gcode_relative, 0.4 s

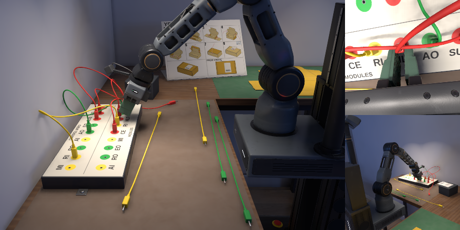R 558 65 68, 45 2 -89, 4 -100 0, 11. Base. Camera 373 971 442, 4 -92 -40, -100 -4 0

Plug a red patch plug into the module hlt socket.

G91 G1 X-3.1 Y0.0 Z-4.4 A0.0 B0.0 C0.0 S0.0
